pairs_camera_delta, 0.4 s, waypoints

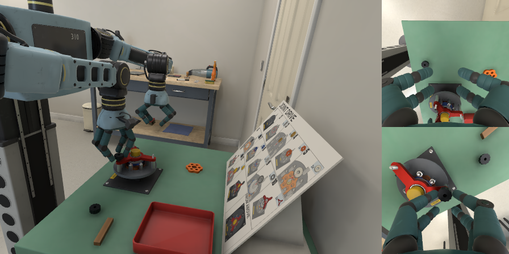R -217 74 631, -9 93 34, -67 20 -72, 25, tips 18 -20 131, 19 21 131, -19 20 131, -19 -20 131. L -131 -8 822, -9 93 35, 98 15 -14, 38, tips 19 27 112, 19 -27 112, -19 -27 111, -19 27 112. Base. Camera 403, 9 -94 -34

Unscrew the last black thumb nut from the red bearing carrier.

R: position x=+7 y=-1 z=+5 rotation rx=-2.5 ry=+26.6 rz=+9.8 grip=-20 thumb thumb_x=+0 thumb_y=+18 thumb_z=-7 index index_x=+0 index_y=-25 index_z=-11 middle middle_x=+0 middle_y=-25 middle_z=-11 ring ring_x=+0 ring_y=+25 ring_z=-11 | L: position x=+0 y=+0 z=+0 rotation rx=-0.1 ry=+0.0 rz=+0.0 grip=+1 thumb thumb_x=+0 thumb_y=+0 thumb_z=+0 index index_x=+0 index_y=+0 index_z=+0 middle middle_x=+0 middle_y=+0 middle_z=+0 ring ring_x=+0 ring_y=+0 ring_z=+0 | base forward=+0 left=+0 turn_left=+0.0
